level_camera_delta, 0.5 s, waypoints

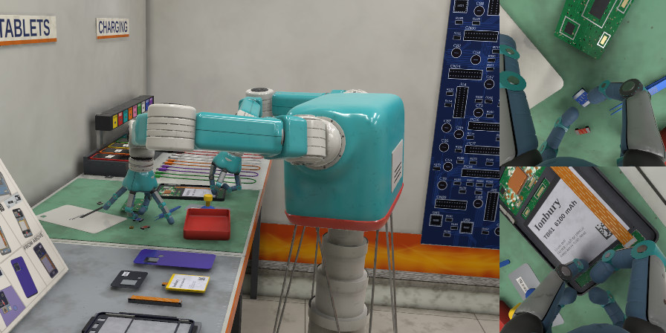R -80 483 1570, -37 93 1, 93 37 -4, 5, tips 0 0 123, 19 0 91, 0 19 91, -19 0 91. L -262 490 1348, -7 100 2, 29 0 96, 20, tips 0 17 111, 90 0 113, 0 -16 111, -90 0 113. Base. Camera 1303, 1 25 97, 100 -4 0

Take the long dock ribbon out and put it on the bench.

R501514502501500498503t500497502i500500501m500501500r500500501 L524486594499489496492t500496499i503500497m500505498r495500496
